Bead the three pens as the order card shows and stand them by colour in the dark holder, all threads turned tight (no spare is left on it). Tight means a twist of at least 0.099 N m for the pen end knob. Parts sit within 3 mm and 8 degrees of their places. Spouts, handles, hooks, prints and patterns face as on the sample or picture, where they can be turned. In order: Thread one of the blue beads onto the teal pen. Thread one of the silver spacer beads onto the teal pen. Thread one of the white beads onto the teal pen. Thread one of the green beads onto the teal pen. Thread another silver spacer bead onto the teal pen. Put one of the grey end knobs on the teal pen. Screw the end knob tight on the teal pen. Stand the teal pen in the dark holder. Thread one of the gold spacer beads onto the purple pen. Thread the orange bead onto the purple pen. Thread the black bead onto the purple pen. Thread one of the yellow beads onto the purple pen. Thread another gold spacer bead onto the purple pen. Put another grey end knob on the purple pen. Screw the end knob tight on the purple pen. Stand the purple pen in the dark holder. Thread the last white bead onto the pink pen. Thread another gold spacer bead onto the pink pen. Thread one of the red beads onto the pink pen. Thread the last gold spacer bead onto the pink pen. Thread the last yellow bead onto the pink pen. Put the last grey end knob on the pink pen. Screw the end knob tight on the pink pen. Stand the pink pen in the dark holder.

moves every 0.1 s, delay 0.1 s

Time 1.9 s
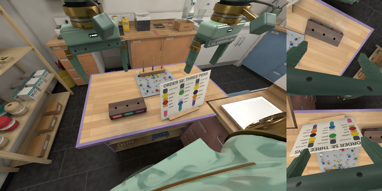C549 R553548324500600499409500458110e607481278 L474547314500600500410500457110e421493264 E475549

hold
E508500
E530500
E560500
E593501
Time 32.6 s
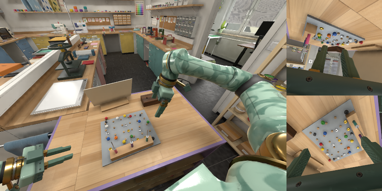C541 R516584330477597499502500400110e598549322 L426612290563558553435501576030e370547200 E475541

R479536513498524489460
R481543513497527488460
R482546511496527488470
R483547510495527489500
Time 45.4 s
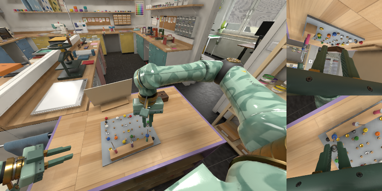C541 R507593309502598483400500491014e578540331 L426612290563558553436501576030e370547200 E475541

hold
R501503496
R502506493
R502508495
R501510498
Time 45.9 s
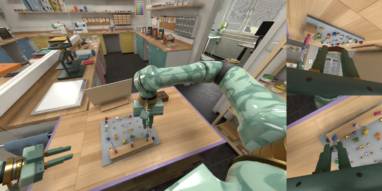C541 R508595308502598483400500491014e578541331 L426612290563558553435501576030e370547200 E475541

R501510500
R500509500
R500512500
R500518500
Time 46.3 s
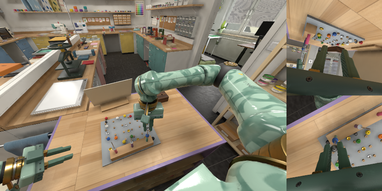C541 R508599307502598483400500491014e578543331 L426612290563558553435501576030e370547200 E475541

R500523500
R501525499e501520498
R501520499
R500511500
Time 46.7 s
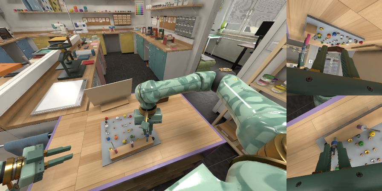C541 R508608307502598482400500491014e578550331 L426612290563558553435501576030e370547200 E475541

R500504500
hold
hold
R501501499500500500514
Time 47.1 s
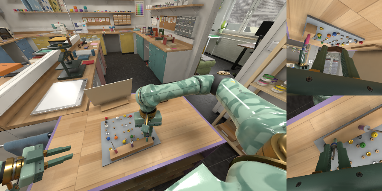C541 R508611308501598483400500491014e578552331 L426612290563558553435501576030e370547200 E475541

hold
hold
R500499500
R500499501
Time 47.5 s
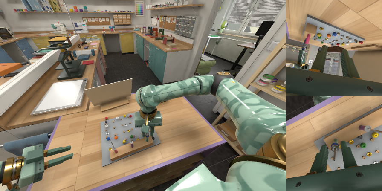C541 R508611307501598483400500491028e578552330 L426612290563558553435501576030e370547200 E475541

R499496509
R497493517
R488489518500501500500
R477485515500502500500
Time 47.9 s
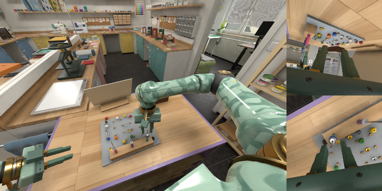C541 R507609312501598483400500491028e578551331 L426612290563558553435501576030e370547200 E475541

R466480511500502500500
R458477509500503500500
R453479510501504500500
R452485511501504501500
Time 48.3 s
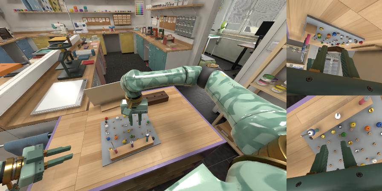C541 R491601317501598482400500495028e565546334 L426612290563558553435501576030e370547200 E475541

R451496512500504501500e454501498
R453508514500504500500e455510495
R456521515500503500500
R460530515501503501500
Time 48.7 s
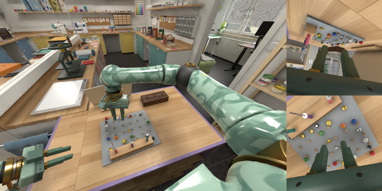C541 R470601323501598482400501501028e545545333 L426612290563558553435501576030e370547200 E475541

R463534514501504501500
R465536514501504501500
R466536514501503501500
R469534513501503501500
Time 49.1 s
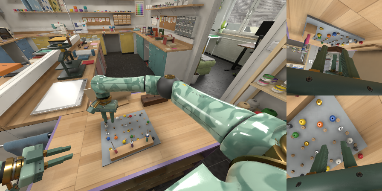C541 R454615329500598482400501506028e527554327 L426611290563558553435501576030e370547200 E475541

R479528509
R490520504
R497513502
R500507501
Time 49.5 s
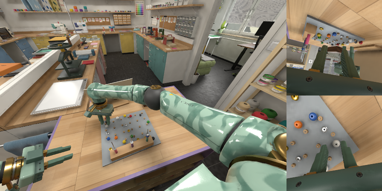C541 R446625333499598483400500508028e515560319 L426611290563558553436501576030e370547200 E475541

hold
hold
hold
R499507501
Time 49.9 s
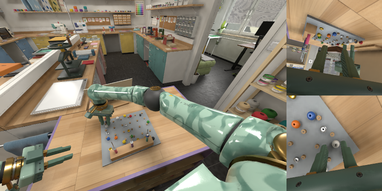C541 R446626333498599483400500508028e514561318 L426611290563557553435501576030e370547200 E475541

R498514502
R499517501
R500515500
R501510500
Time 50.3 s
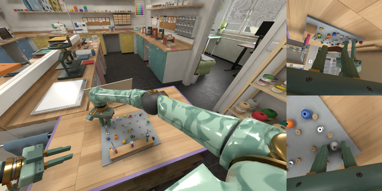C541 R445632333498599483400500508028e512563316 L426612290563558553435501576030e370547200 E475541

R500504500500501500500
hold
R500500499500500500500
R500500499500500500472
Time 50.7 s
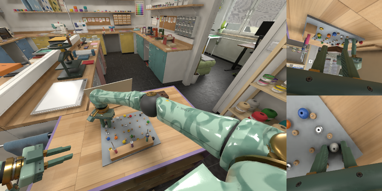C541 R445634334498599483400500509028e511564314 L426611290563558553435501576030e370547200 E475541

hold
hold
hold
R501498500
R502491499
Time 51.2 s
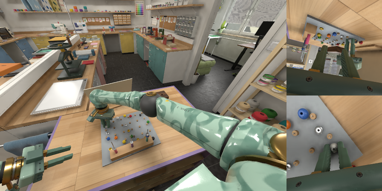C541 R445634333498599483400500509016e511564314 L426611290563558553435501576030e370547200 E475541

R504484498500499500500
R514480496500498500500
R525478491500498500500
R535476488500497500500
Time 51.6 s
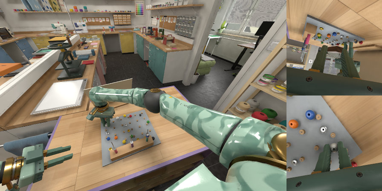C541 R448629333498599483400500507016e517562319 L426611290563557553436501576030e370547200 E475541

R540474486499497500500
R542473484499497499500
R542473484499496499500
R542474485499496499500
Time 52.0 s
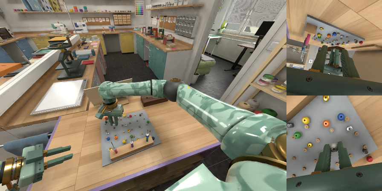C541 R464618327498599484400499503016e537557330 L426611290563557553436501576030e370547200 E475541

R542473485499497499500
R542473485499497499500
R542473484499497499500
R541474484499496499500
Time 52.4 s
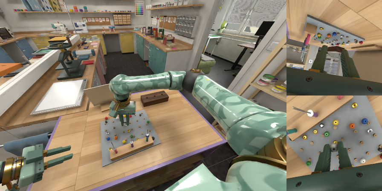C541 R482607320499599483400499498016e555550334 L426611290563557553436501576030e370547200 E475541

R541474485500496499500
R539475486500497499500
R535477487499497499500
R525485491
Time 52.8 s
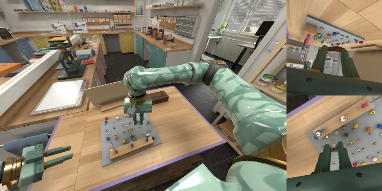C541 R499596314501599484400499493016e571542333 L426611290563557553436501576030e370547200 E475541

R515493495
R507499497500499500500
R502501499
R501501500500500500500
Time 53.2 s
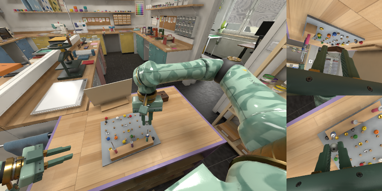C541 R507592311501599483400500491016e578539331 L426611290563557553435501576030e370547200 E475541

hold
hold
hold
R501501495
R502504491
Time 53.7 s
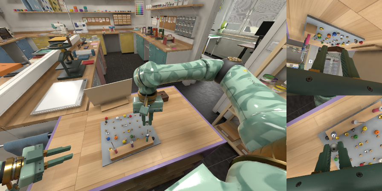C541 R507592311501599483400500491016e578539331 L426611290563558553436501576030e370547200 E475541

R502507492
R502510496
R501511499
R500510499
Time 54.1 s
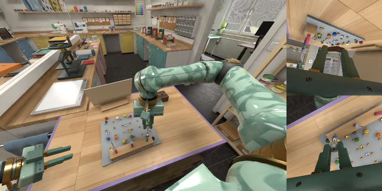C541 R508595308501599483400500491016e578541331 L426611290563558553436501576030e370547200 E475541

R500510499
R500512500
R500520500
R501525500
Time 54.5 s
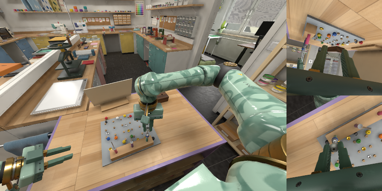C541 R508600308501599483400500491016e578544331 L426611290563558553436501576030e370547200 E475541

R501520500
R500512500
R500505499
hold
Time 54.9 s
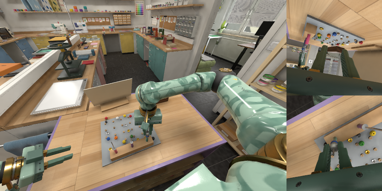C541 R508609308501598483400500491016e578549331 L426611290563558553435501576030e370547200 E475541

hold
hold
R500500500500500500512
hold
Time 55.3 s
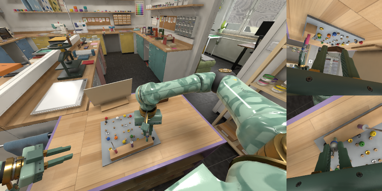C541 R508609308501598483400500491017e578549331 L426611290563558553435501576030e370547200 E475541

hold
hold
R500498505
R499496513
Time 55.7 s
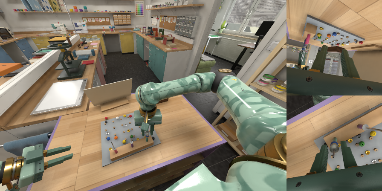C541 R508609308501598483400500491028e578550331 L426611290563558553435501576030e370547200 E475541

R500499523501501500500e503503498
R502506530503503500500
R504515537506506500500
R505524542508508500500
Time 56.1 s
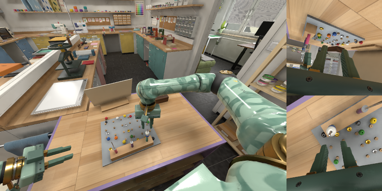C541 R508611319501599485400500494028e579551330 L426612291563557553436501576030e370547201 E475541

R506527544509508500500
R507526542509508500500
R506522533507506500500
R503518520505504500500
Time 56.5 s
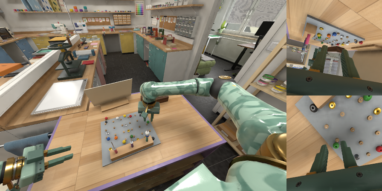C541 R510622337500600497400500506028e581556329 L426612290563558553435501576030e370547200 E475541

R501513509
R500507503
R500503500
R500501499
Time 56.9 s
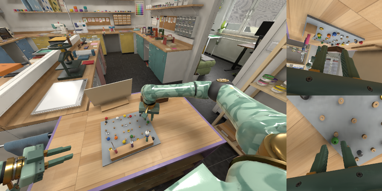C541 R511627341500600500400500508028e581559328 L426612291563558553435501576030e370547201 E475541

hold
hold
R499507500
R498514500
R499516499
